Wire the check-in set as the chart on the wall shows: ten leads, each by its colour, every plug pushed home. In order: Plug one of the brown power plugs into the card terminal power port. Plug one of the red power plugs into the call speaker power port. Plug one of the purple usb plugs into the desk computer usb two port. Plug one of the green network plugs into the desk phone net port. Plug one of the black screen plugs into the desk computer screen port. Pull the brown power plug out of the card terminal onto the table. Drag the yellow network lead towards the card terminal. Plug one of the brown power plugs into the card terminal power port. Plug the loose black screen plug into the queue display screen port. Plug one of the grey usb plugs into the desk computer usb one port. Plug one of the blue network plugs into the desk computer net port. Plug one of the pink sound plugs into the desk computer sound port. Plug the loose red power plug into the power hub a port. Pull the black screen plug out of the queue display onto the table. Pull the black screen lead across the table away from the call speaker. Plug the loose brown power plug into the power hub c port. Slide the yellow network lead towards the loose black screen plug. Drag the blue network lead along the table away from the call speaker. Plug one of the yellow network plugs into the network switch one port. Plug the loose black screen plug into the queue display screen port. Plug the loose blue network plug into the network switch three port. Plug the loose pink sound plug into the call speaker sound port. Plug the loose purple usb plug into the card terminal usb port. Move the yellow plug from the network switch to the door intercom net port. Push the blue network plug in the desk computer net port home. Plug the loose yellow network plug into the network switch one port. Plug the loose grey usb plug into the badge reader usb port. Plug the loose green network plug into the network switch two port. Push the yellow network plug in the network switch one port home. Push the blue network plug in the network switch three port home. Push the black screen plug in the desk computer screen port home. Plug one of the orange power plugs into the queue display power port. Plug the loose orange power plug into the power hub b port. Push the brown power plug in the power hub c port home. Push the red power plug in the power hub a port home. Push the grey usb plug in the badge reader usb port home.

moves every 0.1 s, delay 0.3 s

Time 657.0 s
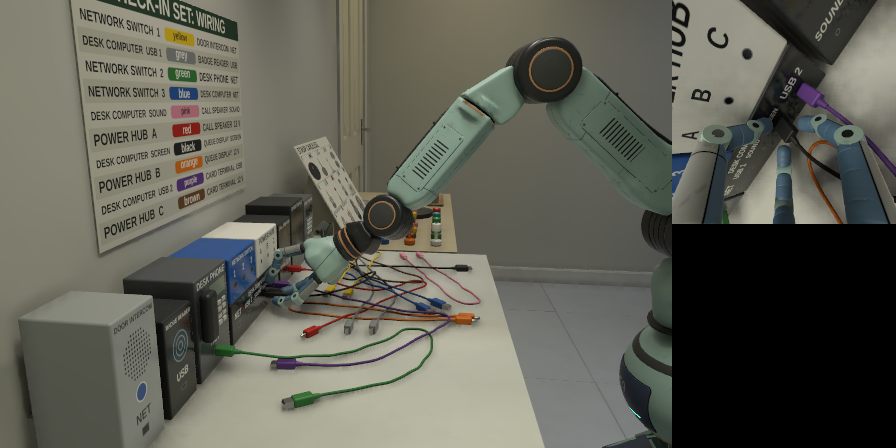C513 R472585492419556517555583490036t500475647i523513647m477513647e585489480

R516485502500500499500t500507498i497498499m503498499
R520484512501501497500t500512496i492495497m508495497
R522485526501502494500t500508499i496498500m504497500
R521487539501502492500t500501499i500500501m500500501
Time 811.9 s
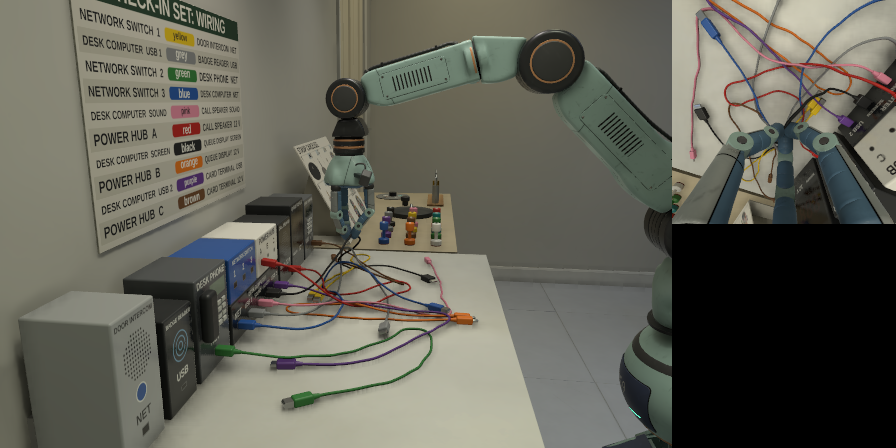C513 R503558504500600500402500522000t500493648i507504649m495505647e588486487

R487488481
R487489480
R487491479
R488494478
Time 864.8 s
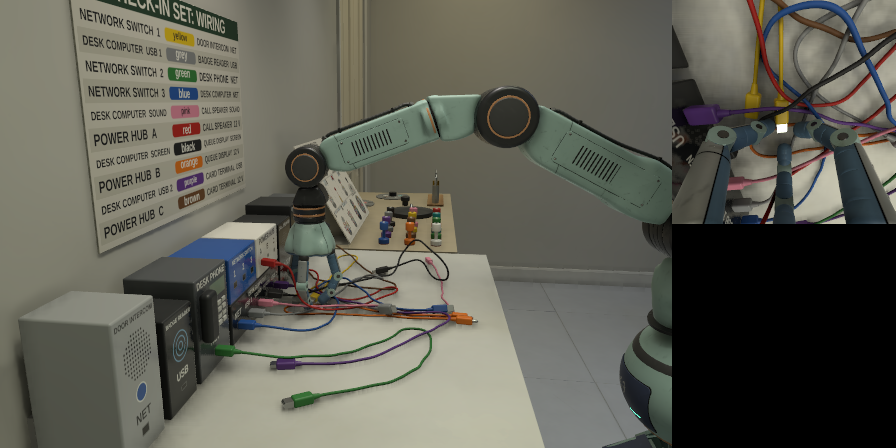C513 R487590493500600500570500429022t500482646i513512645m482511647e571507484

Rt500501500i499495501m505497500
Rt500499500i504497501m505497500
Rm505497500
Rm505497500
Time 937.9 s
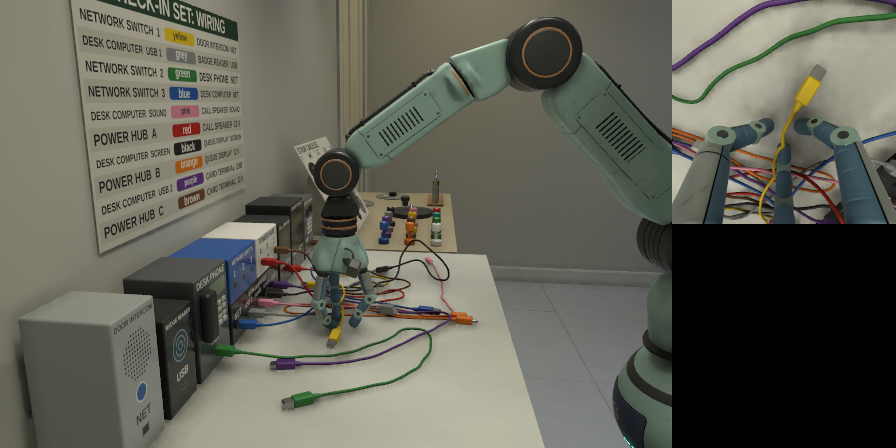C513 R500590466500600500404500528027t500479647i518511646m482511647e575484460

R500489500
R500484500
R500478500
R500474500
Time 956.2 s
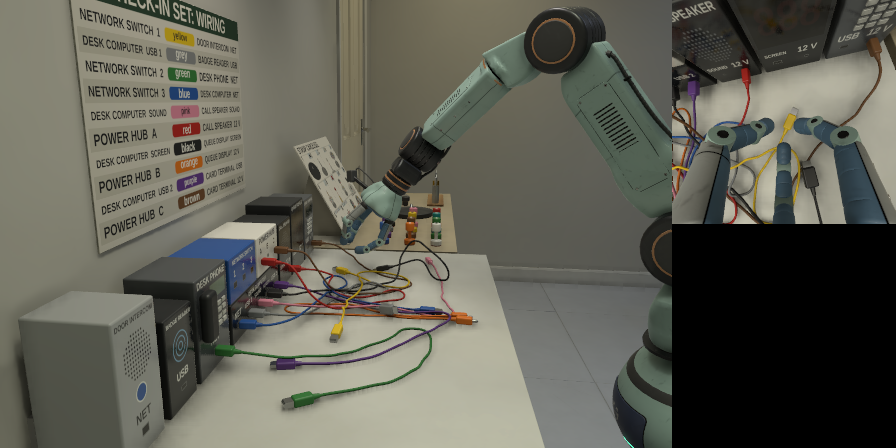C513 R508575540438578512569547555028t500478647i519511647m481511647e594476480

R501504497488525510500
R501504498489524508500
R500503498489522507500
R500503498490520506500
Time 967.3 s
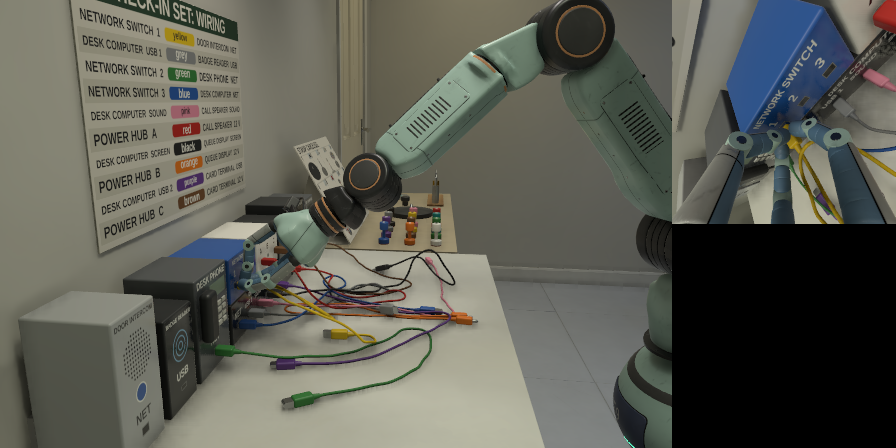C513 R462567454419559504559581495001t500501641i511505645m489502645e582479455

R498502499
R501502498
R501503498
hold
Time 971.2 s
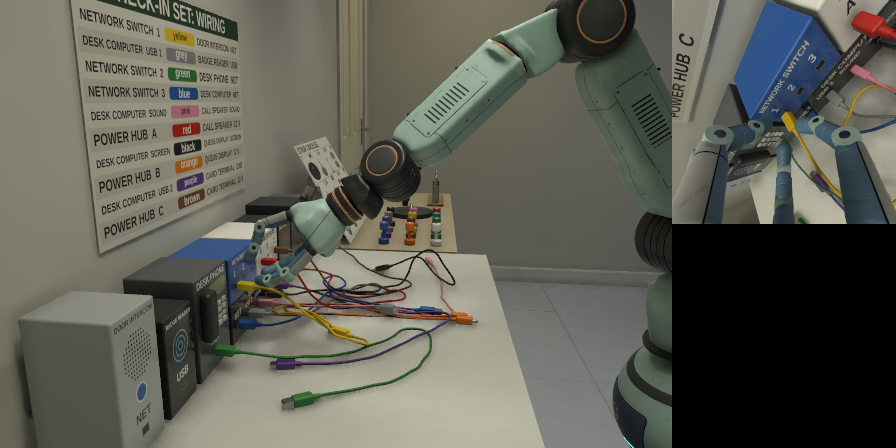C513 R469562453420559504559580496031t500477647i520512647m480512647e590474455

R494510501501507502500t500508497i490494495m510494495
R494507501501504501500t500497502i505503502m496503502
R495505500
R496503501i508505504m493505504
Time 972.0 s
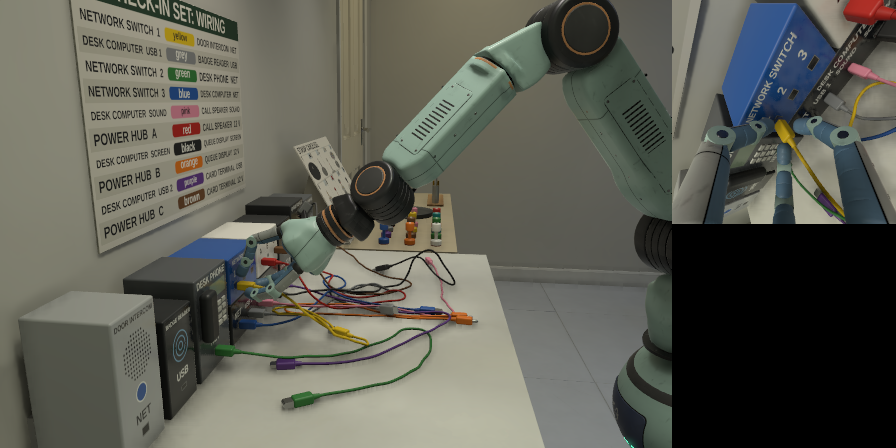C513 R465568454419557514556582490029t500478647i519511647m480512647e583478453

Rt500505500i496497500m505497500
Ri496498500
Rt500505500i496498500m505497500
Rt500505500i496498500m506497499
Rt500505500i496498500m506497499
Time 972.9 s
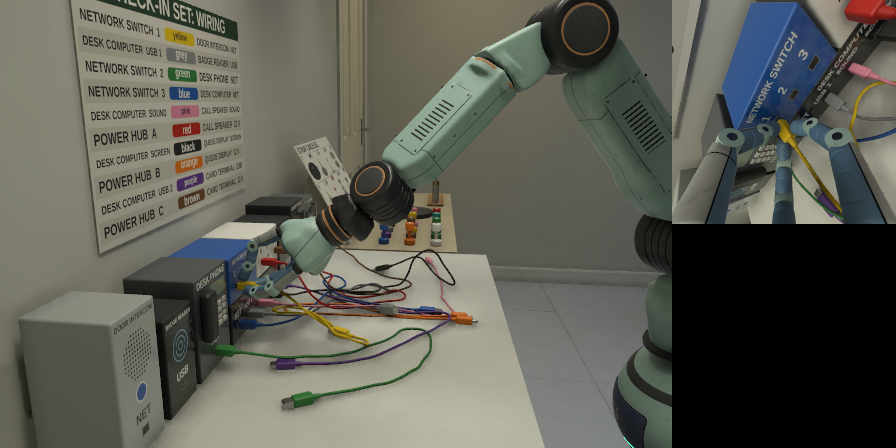C513 R465568453419557514556582490014t500488647i515508647m486508647e583478453

Rt500512492i481489489m519490489
Rt500520486i471484480m529484480
Rt500522485i469484477m531484476
Rt500519487
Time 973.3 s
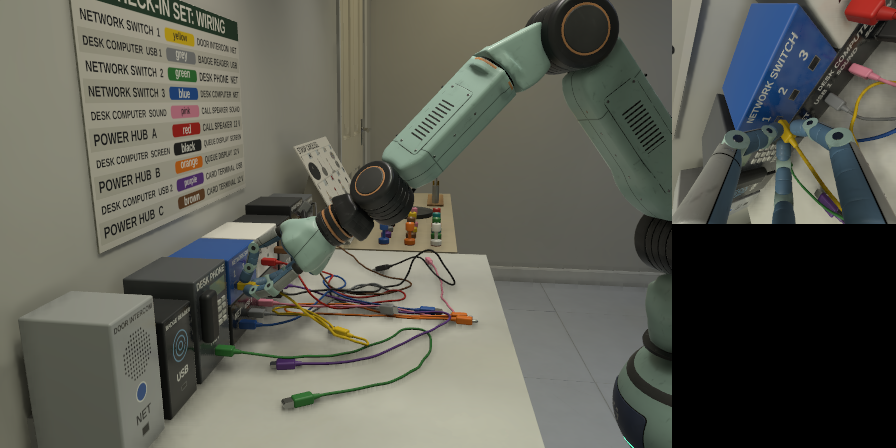C513 R465568453419557514556582490009t500492646i513507646m487506646e583478453

hold
hold
Rt500518488
hold
hold
Ri469486477m531486476
R500501501
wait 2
R500501501t500517489m532487476
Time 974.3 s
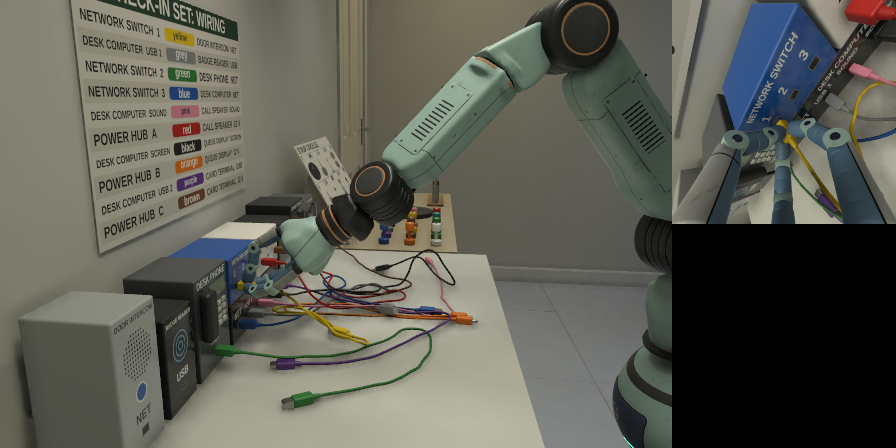C513 R465568453419557514556582490006t500494644i513506646m488505646e583478453

hold
hold
R499499501t500520487i466485473m535485472
R498498501t500522485i464484469m537484468
R497499500i463484469
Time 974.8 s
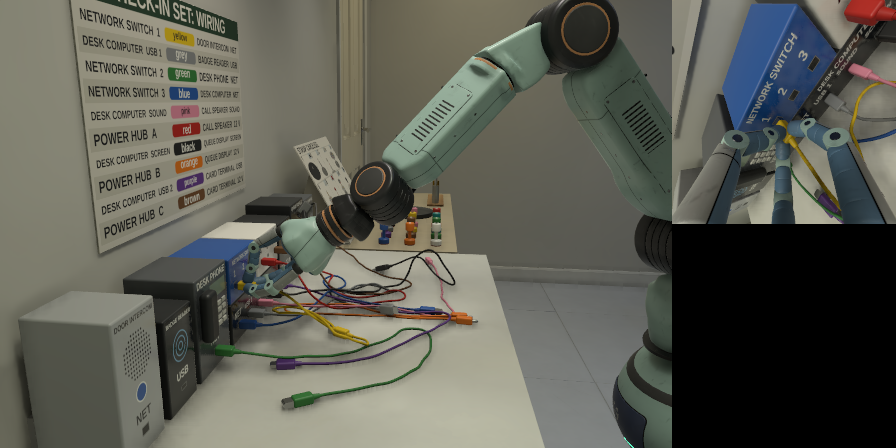C513 R465568454419557514556582490006t500494644i513506646m488505646e583478453

R496501500i463483468m537483467
R495502501t500520486
R495502502m538483467
R494501502
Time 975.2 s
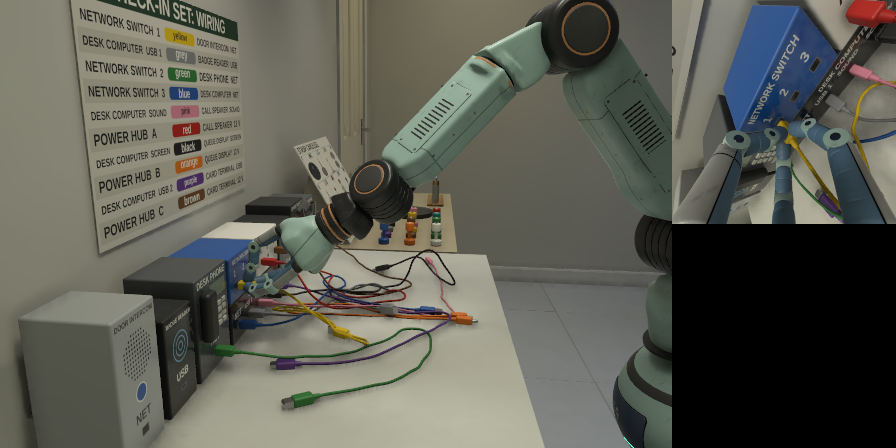C513 R465568454419557514556582490005t500496643i512507646m488506646e583478453

R493501503t500518487i462482467m538483466
R493501502i463483468
R492500502
R492501501t500517489m538484467
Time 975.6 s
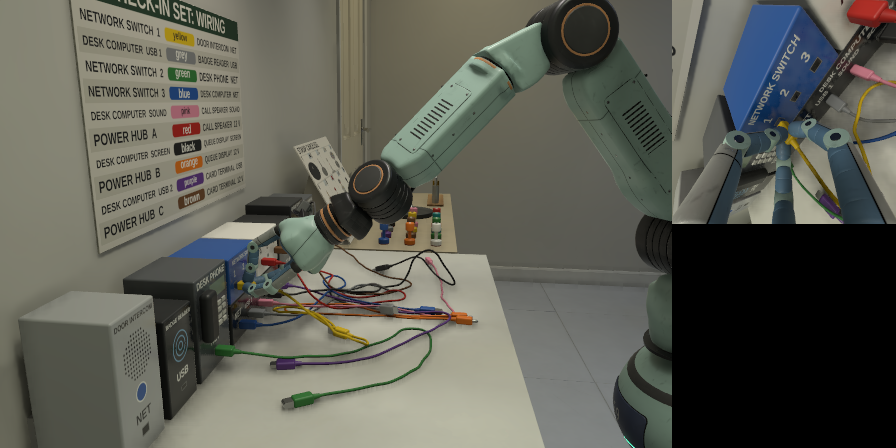C513 R464568454419557514556582490005t500497643i512507646m488506646e583478453

R492502501
R493502501
R493502502t500515490m539484466
hold
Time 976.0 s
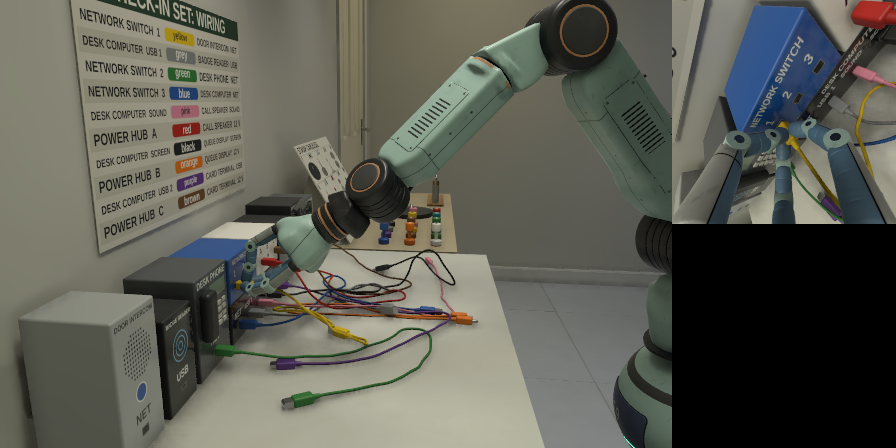C513 R463567454419557514556582490004t500498642i512507646m488506646e582479453

R492502503
R491502502
R491501502t500520485i465480470m535480469
R491502501
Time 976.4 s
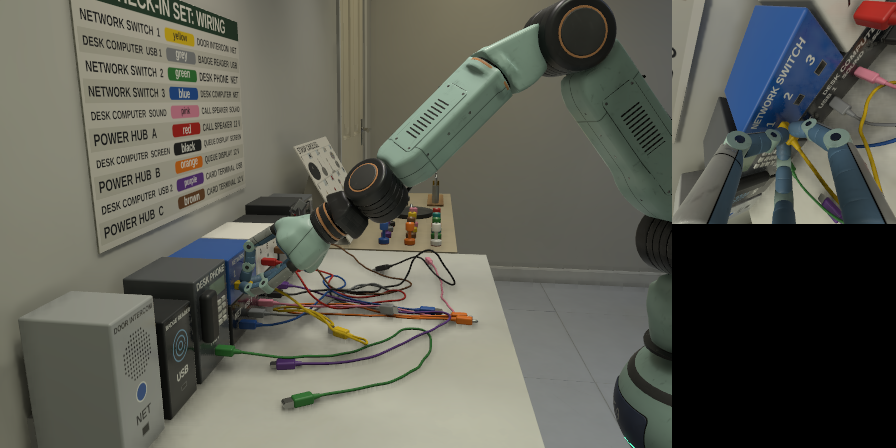C513 R463567454419557514556582490004t500498642i512508646m488507646e582479453

R491503501
Rt500514489i465483470m535487471
R497505501i467487472m533489472
R501506499t500501500i477494483m521497485
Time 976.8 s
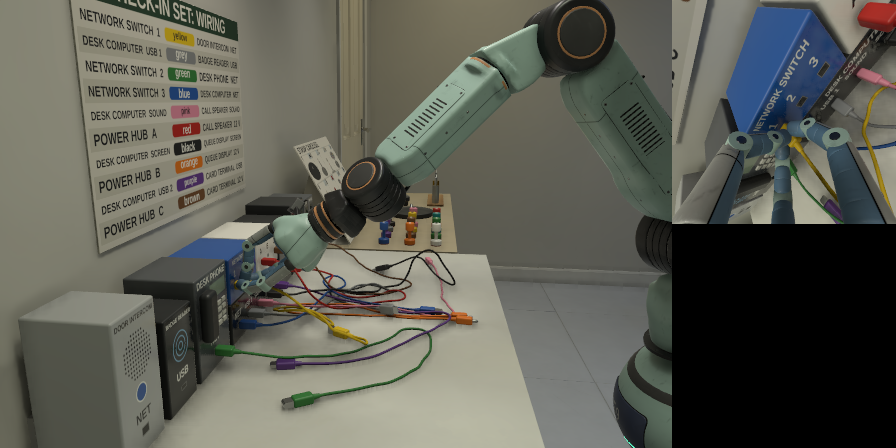C513 R462567454419557514556582490002t500504639i512502645m489499644e581479453

R504506499t500498502i481497488m517500490
Rt500495504i486500492m513504494
Rt500490509i490501495m510505497
R499505499t500487511i494504498m506507499
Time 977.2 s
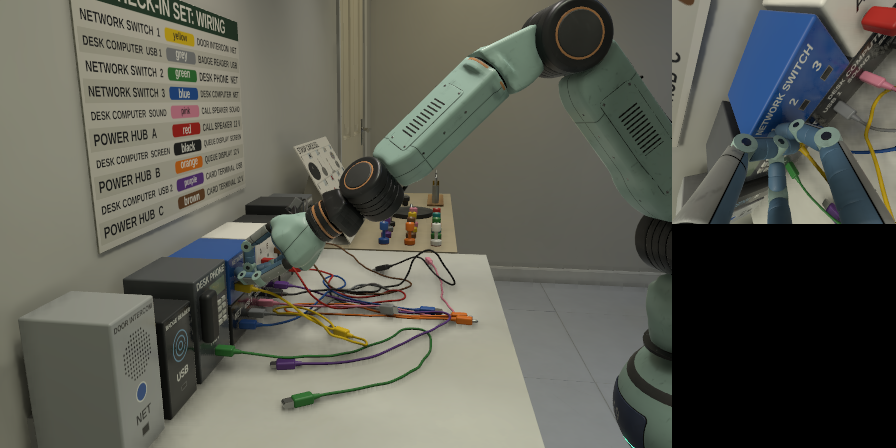C513 R462566455419556515555583490003t500511633i505495640m496491639e582479453

Rt500483513i499506501m501509502
Rt500483512i500507501m500510502
R499501500
Ri498505500
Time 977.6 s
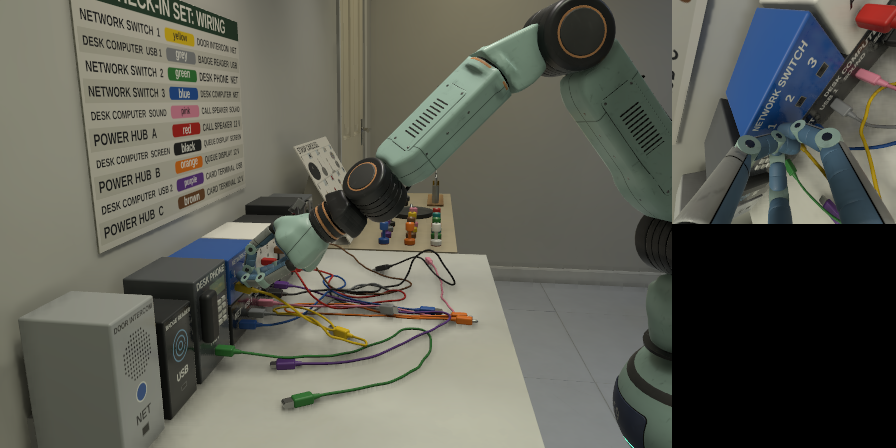C513 R463567454419557514556582490001t500510633i506498642m494494641e582479453

hold
hold
hold
R500500500
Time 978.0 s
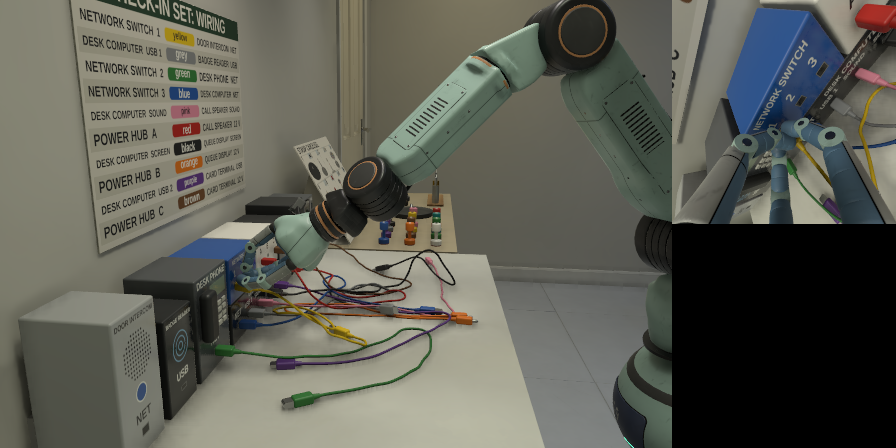C513 R463567454419557514556582490001t500506636i510499644m490498644e582479453

hold
R499501500
hold
hold
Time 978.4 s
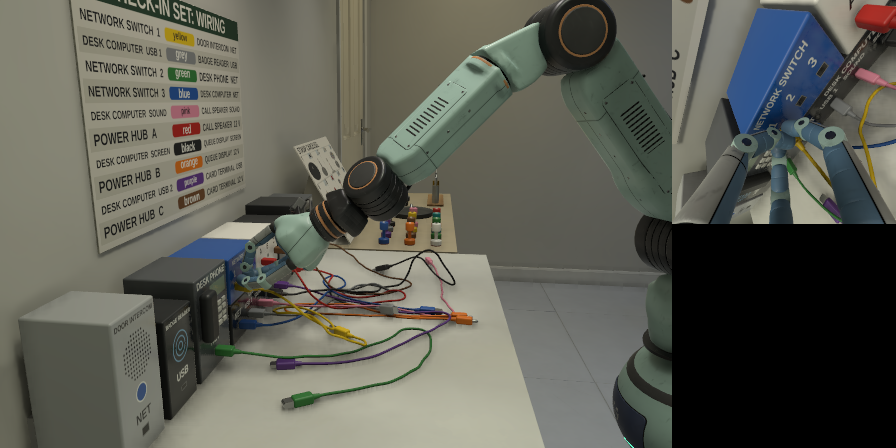C513 R463566454419557514556582490002t500505637i511500644m490498644e582478453

Rt500487508i498503499m502503499
R499502500t500481510i503505501m497506501
Rt500474510i508508502m491509502
Rt500477507i508509502m491509502
Ri507508502m493509502
Rt500491501i503506501m498506501
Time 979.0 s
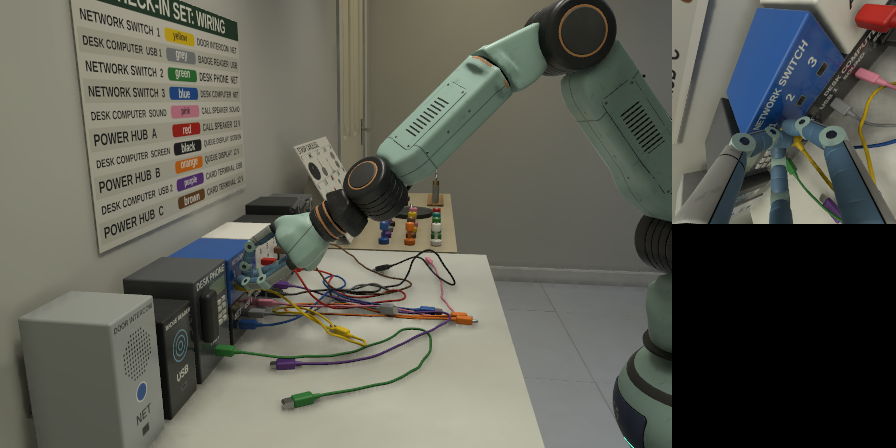C513 R463567454419557514556582490006t500494643i514501645m487501645e582479453

Rt500492501i500503500
Rt500491501
Rt500491502
Rt500491503
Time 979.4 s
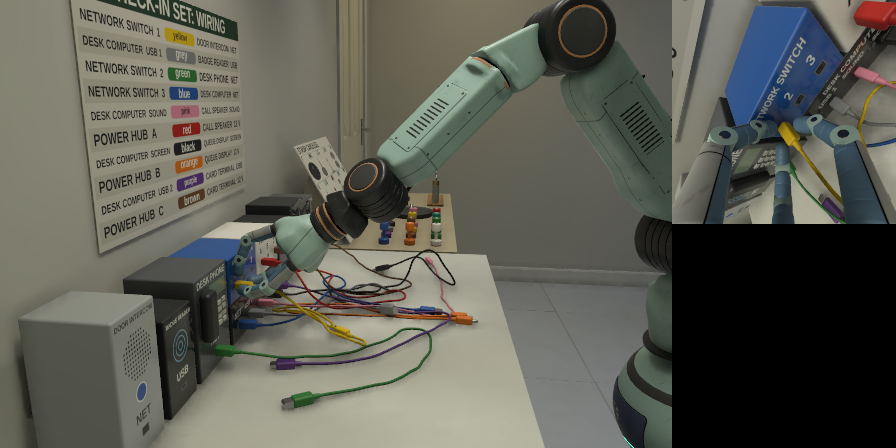C513 R463567454419557514556582490027t500482644i520511647m480511647e582479453

Rt500491504
R499499501t500490504
R500499500
R502498500t500490504
R505497500t500490504
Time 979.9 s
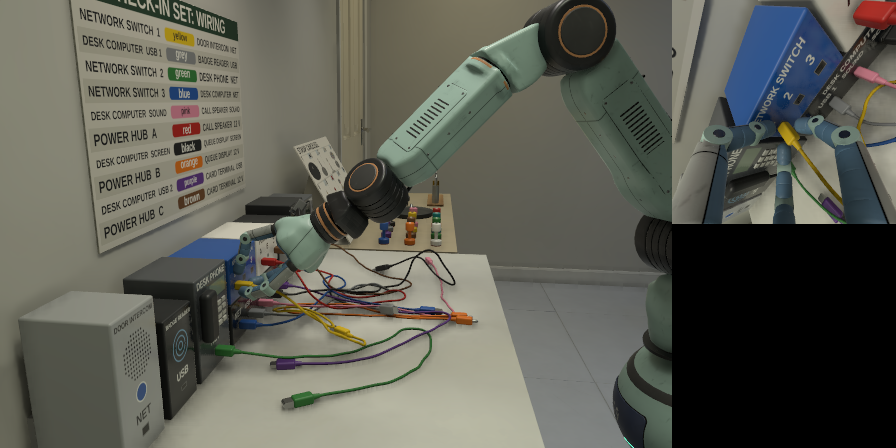C513 R463567454419557514556582490028t500480644i520511646m480512647e582479453

R508495499t500492504
R510492498
R513488497t500501501
R511489498t500506499
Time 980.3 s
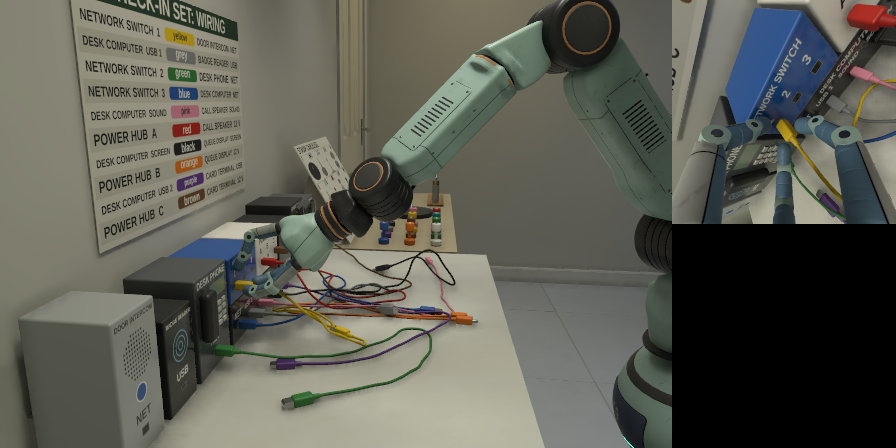C513 R466566454419557514556582490034t500472648i520511646m480512647e584477453

R506495499t500506498
Rt500504498
Rt500502499
hold
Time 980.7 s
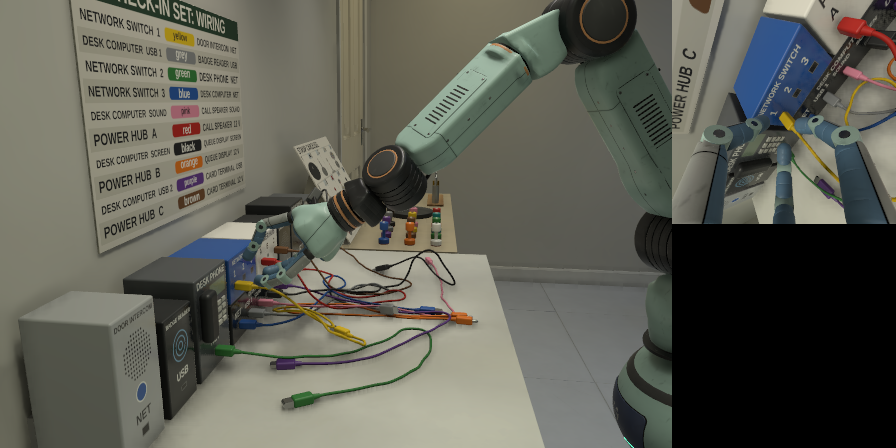C513 R470562453419557514556582490031t500475648i520511646m480512647e589474453

R498503500t500503499i497498499m504498499
R494508501t500507497i491495496m509494496
R490511502t500501500i499500500m500499500
R490510502i502501501m497501501
R492508501500501500500
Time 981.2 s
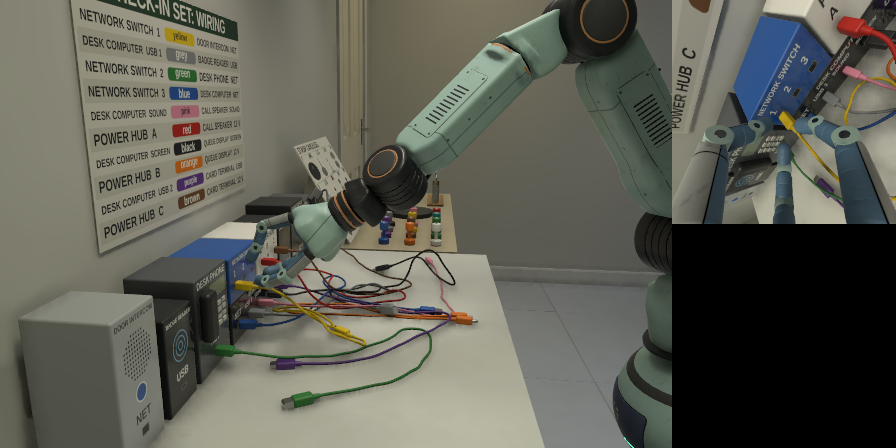C513 R469563453419557514556582490027t500478646i518510646m482511646e587475453

R494505501
R496503501
R497502501
hold
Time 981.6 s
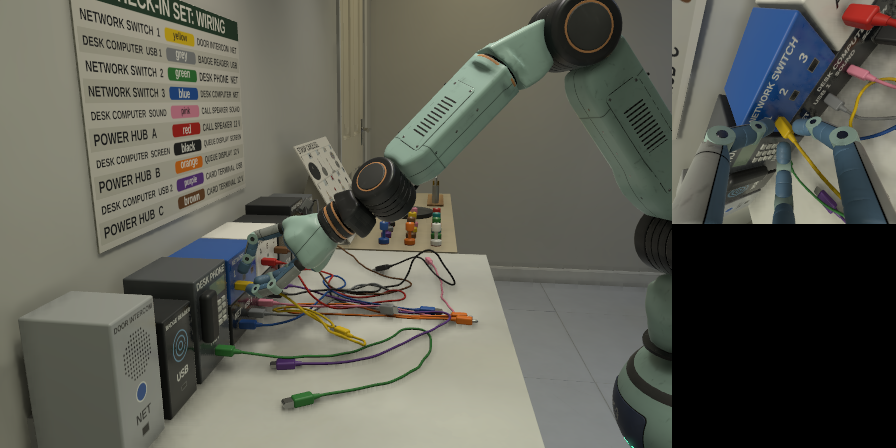C513 R465567454419557515556582489026t500479646i518510646m482510646e583478453

hold
Rt500504500i497498500m504498500
hold
Rt500505500i496498500m504498500
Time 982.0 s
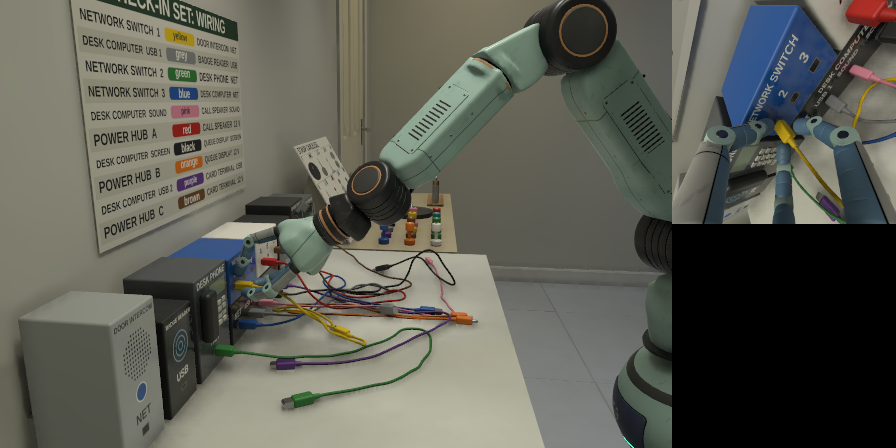C513 R464568454419557515556582489027t500479646i518510646m481510646e582478453

Rt500504500i496498500m504498500
Rt500504500i496498500m505498500
Rt500504500i496498500m501500500
Rt500504500i501500500m500500499
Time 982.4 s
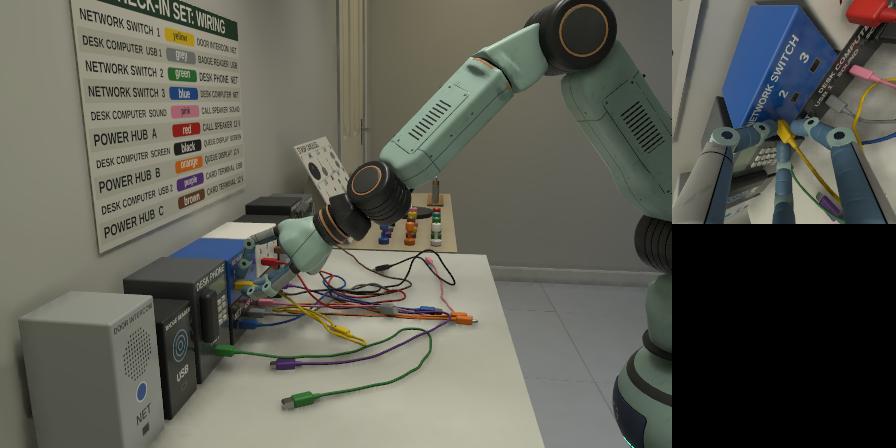C513 R464568454419557515556582490018t500484646i515508646m485508647e582478453

Rt500504500
Rt500505500
Rt500505500
Rt500503498i493497497m506497497
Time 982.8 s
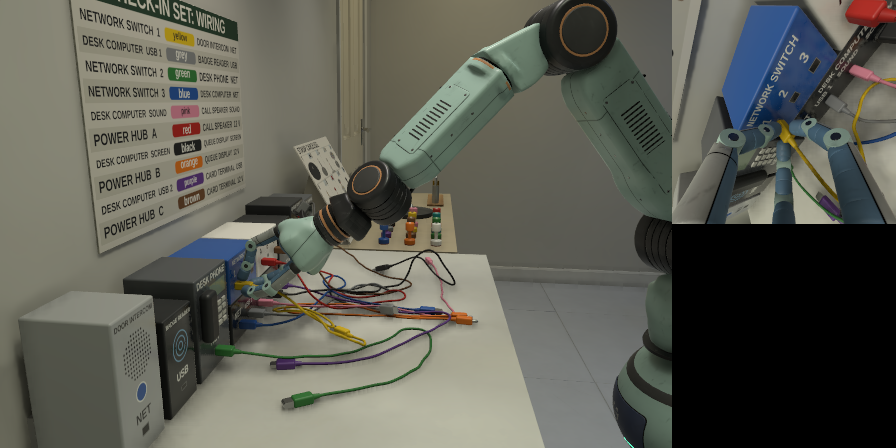C513 R464568454419557515556582489014t500489646i515508647m485508647e583478453

Rt500504497i492496496m508496496
Rt500505496i491495496m509495496
Rt500506497m510495496
Rt500506497i490496496m510495496
Rt500507497i489495495m511495495
Rt500508496i488495494m512495494
Rt500508496i487494493m514494493
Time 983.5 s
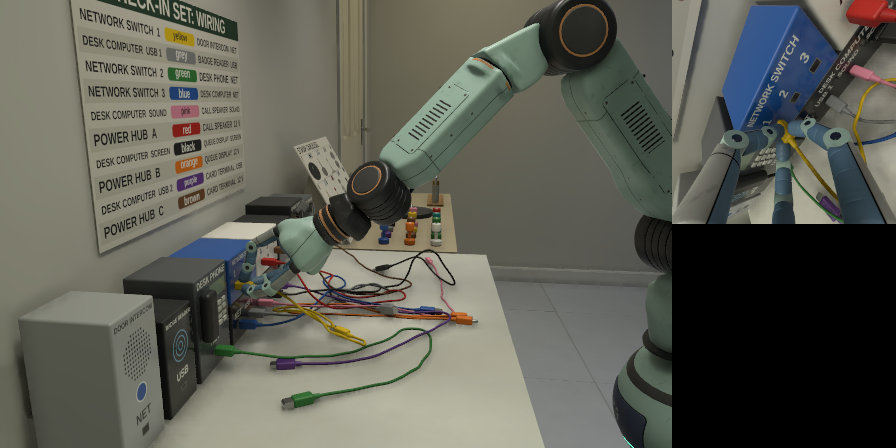C513 R464568454419557515556582489008t500493645i513506646m487507646e583478453

hold
R500501500t500509495i485493492m516493492
Rt500510494i484493491m516492491
Rt500511494i483493490m517492490
Rt500512494i482492490m518492490
Ri481492489m519491489
Rt500513493i480491488m520491488
Rt500513492i479491487m522490487
Rt500514491i478490486m522489486
Rt500515491i477490485m523489485
R499500501i476489484m524489484
R498498501t500516490i475489483m525488483
R497499500i474488482m526487482
R496501500t500516490i473488481m527487481
R496501501i472487480m528486480
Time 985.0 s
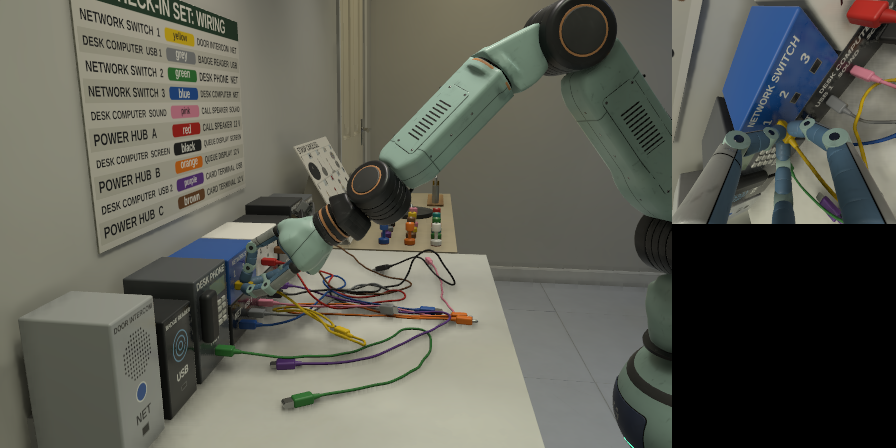C513 R464568454419557515556582490006t500495645i512506646m487507646e583478453

R495501502t500516490i471486479m529485479
R494501502i470485478m530485478
R494501502t500516489i469485476m531484476
R493501502
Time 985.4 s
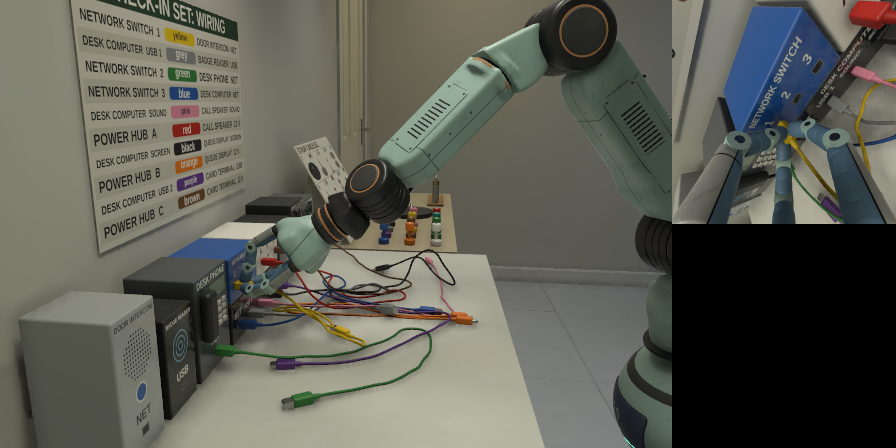C513 R463568454419557515556582490006t500496644i512507646m487507646e582479453

R492501501t500517488i468484474m533484474
Ri467483473m533484473
R492502500i466483472m534484472
R492503501t499516489i465483471m535483471
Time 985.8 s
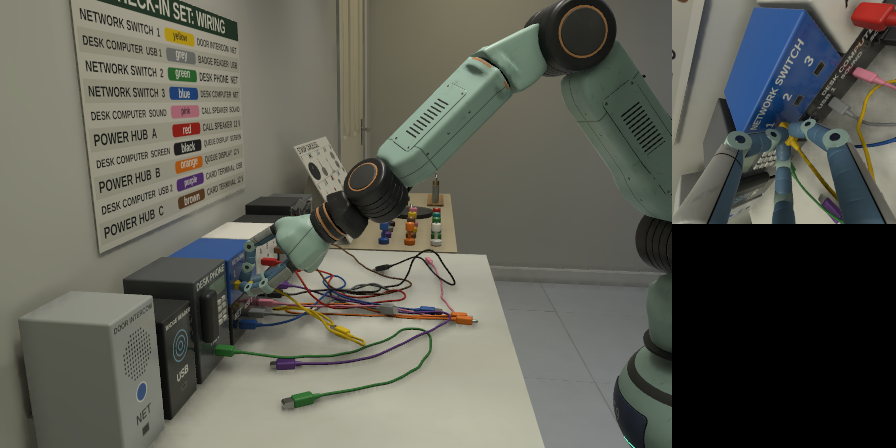C513 R463567454419557515556582490004t500498643i512507645m487507646e582479453

R492503502t500519486i467481472m533482473
Rt500519485i466481470m534481471
R492503502
hold
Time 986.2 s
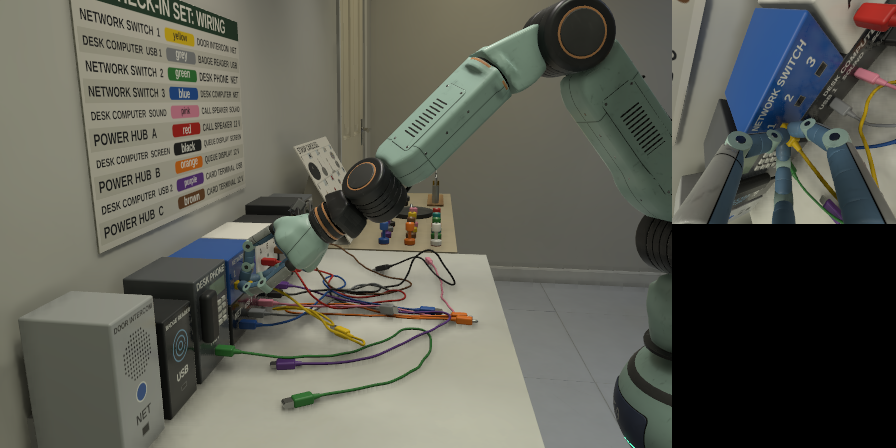C513 R462567454419557515556582490002t500500642i512505645m488505645e581479453

R494503501
R498503500
R501504500
Rt500513491
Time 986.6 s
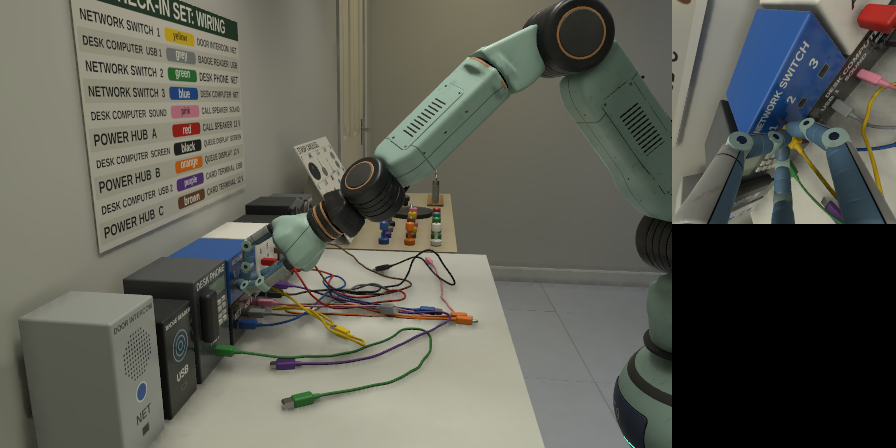C513 R462567454419557515556582489002t500501640i512504645m488504645e581479453

hold
R501503500
Rt500500501i478498486m522498485
R499501500t500496505i480501490m520500489
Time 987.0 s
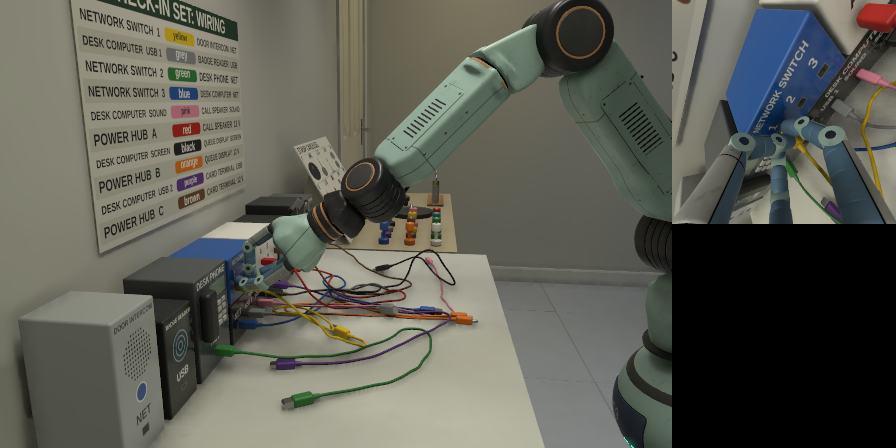C513 R462567454419556515556583490005t500513632i504492638m495492639e582479453

Rt500492508i484503494m516503493
Rt500489510i488505496m512505496
Rt500486511i492507499m508507499
Rt500484511i497509501m503508501
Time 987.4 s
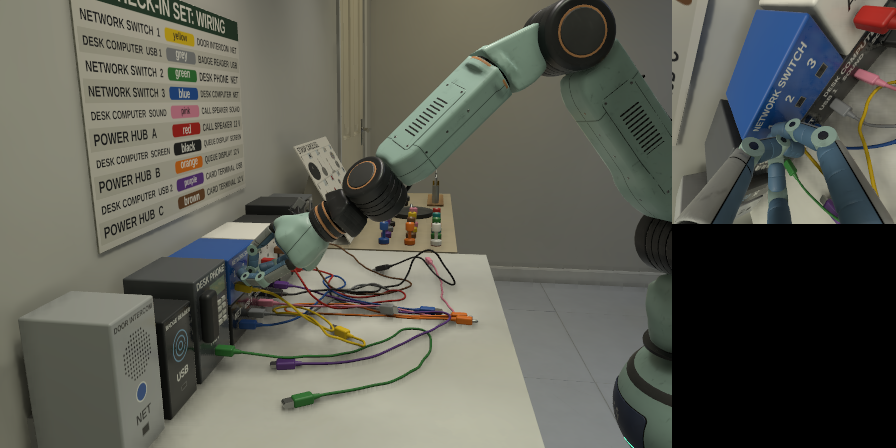C513 R463567454419557515556582489008t500516631i505491640m494492640e582479453

Rt500484511i500506501m500506501
R497504500t500479512i505508502m494506502
R497505500t500475512i512510503m489510503
Rt500469512i513511503m488510503
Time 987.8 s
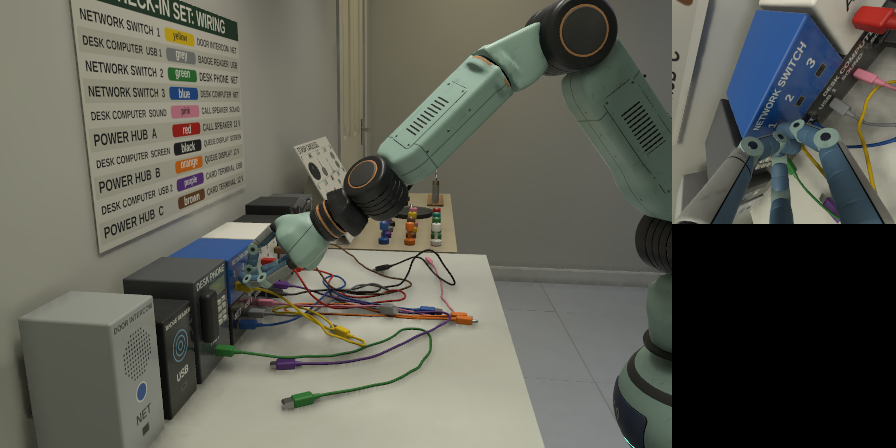C513 R463566454419557515556582489002t500512634i507498643m493499643e582478453

Rt500468512i512511504m488511504
Rt500485504i504507502m495508502
Rt500488502m499504500
Rt500491500i499501500m501501500
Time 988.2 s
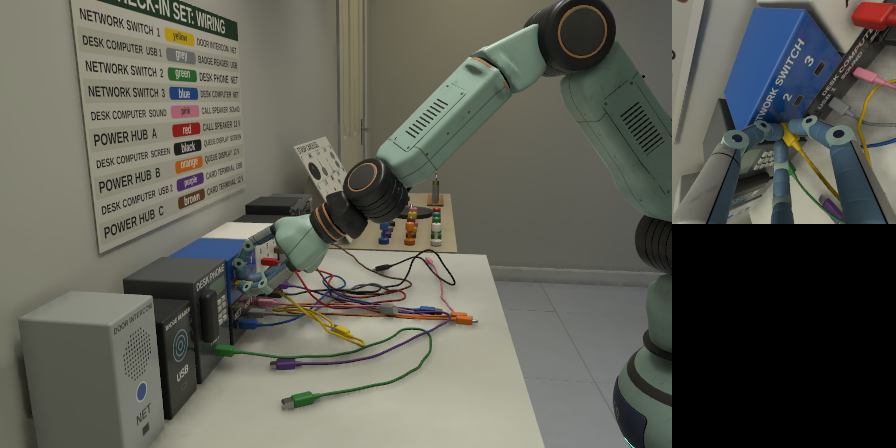C513 R463568454419557515556582489021t500487644i519508646m481508646e582479453

Rt500488501
hold
Rt500489504
R499500500t500489504
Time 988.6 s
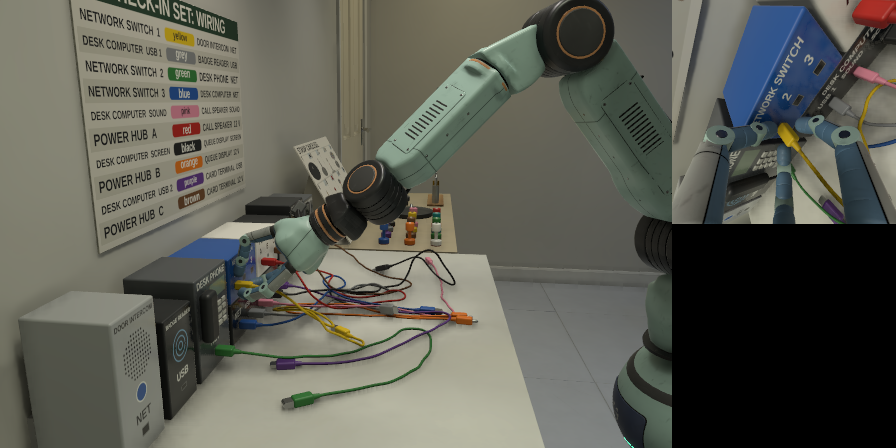C513 R463568454419557515556582490028t500482642i520512647m480512647e582479453

R500499500t500489505
R502499500t500489505
R505497500t500489505
R508495499
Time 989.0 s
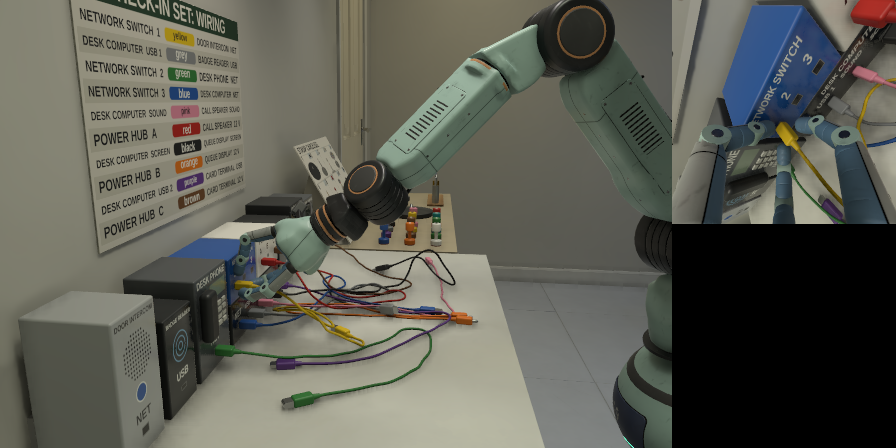C513 R463568454419557515556582489029t500480643i520512647m480512647e582479453

R510492498t500493503
R513489497t500499502
R511489498t500506500
R506495499t500508499
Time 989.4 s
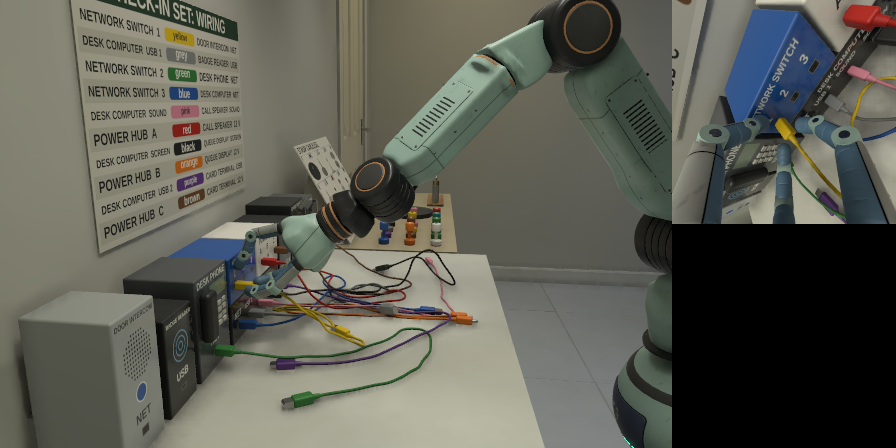C513 R467566454419557515556582489036t500469648i520512647m480512647e585477453

R501499500t500506498
hold
hold
R507501509500500499500t500498500i502501500m498501500
